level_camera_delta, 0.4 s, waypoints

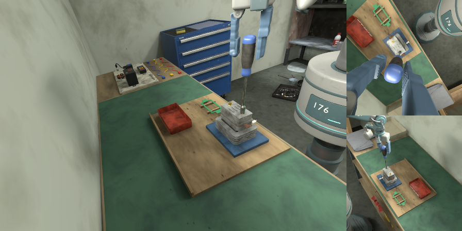R 187 156 447, 0 100 1, 86 0 -51, 43. Base. Camera 1317, -9 57 82, 99 16 0

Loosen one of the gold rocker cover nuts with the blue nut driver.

R486500488501610501500
